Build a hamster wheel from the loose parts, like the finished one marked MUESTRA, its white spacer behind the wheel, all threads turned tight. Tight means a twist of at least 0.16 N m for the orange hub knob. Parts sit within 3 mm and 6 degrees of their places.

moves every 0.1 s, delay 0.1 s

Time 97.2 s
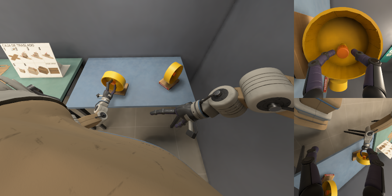C557 R522606289446584510419445520126t500426646i500574647e608541259 L433648381518497598477403501041t500529646i500472647e416604279

L500498498491502450500
L500498498491502451500
L500498498491502450500
L500498499491502451500
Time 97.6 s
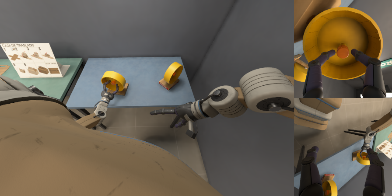C557 R522606289446584510419445520126t500426646i500574647e608541259 L433648381519497598417447514041t500529646i500472647e417605275

L499498499491502451500
L500499498490502450500
L500498498491502451500
L500498498491502450500
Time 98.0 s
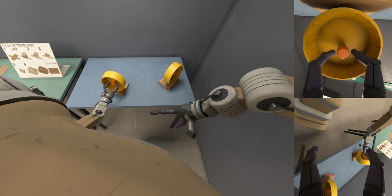C557 R522606289446584510419445520126t500426646i500574647e608541259 L433649380519497598404520519041t500529646i500472647e419606272

L500498499491502451500
L500499499490502450500
L500499499491502451500
L501499498491502450500
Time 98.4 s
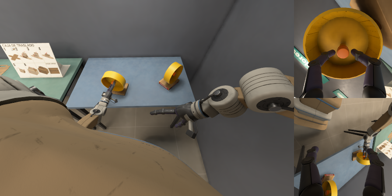C557 R522606289446584510419445520126t500426646i500574647e608541259 L433649380519497598444582513041t500529646i500472647e422606271

L501498498491502449500
L500498499491502451500
L500498499491502452500
L501498498491502451500
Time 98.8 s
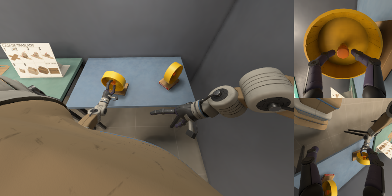C557 R521606289446584510419445520126t500426646i500574647e608541259 L433649380519497598508600502041t500529646i500472647e425607271

L501498498492502454500
L501498499495501472500
L500498499
L500498498500500499500
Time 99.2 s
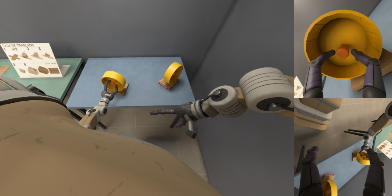C557 R521606289446584510419445520126t500426646i500574647e608541259 L433649380519497598565575490041t500529646i500472647e428608271

hold
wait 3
Lt500496500i500505500
hold
Lt500496500i500505500
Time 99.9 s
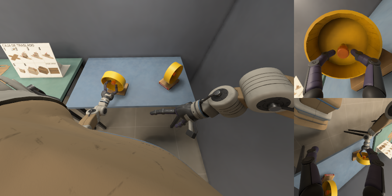C557 R521606289446584510419445520126t500426646i500574647e608541259 L433649380519496598565575490037t500527646i500474647e428608271

Lt500496500i500505500
Lt500496500i500505500
Lt500496500i500505500
Lt500496499i500506498
Lt500486495i500521491
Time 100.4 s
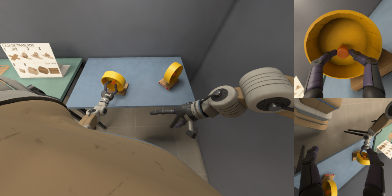C557 R521606289446584510419445520126t500426646i500574647e608541259 L433649380519496598565576490028t500523646i500479647e428608271

Lt500476489i500534482
Lt500473487i500538479
L500498499502500512500
L501498499506499533500t500474488
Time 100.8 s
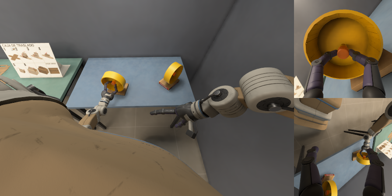C557 R521606289446584510419445520126t500426646i500574647e608541259 L433649380519497598563577491023t500521645i500481645e428608271

L501498499509498547500
L501498500510498552500
L501498500510498553500
L501498500510498553500
